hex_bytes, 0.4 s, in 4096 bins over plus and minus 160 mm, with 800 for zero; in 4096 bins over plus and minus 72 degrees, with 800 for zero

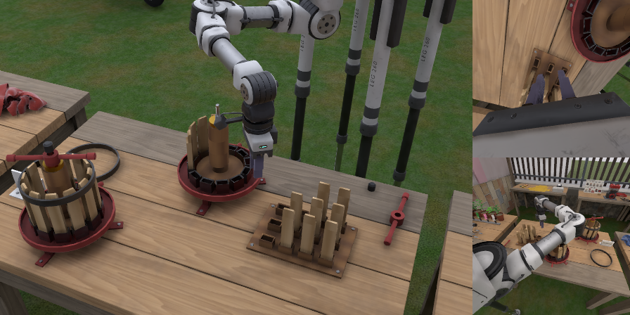R 43 801 973, -1 100 0, -20 -1 98, 28. Base. Camera 1016, 0 62 78, 100 1 0

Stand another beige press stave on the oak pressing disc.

42667B9308057F8B05BF3800800800
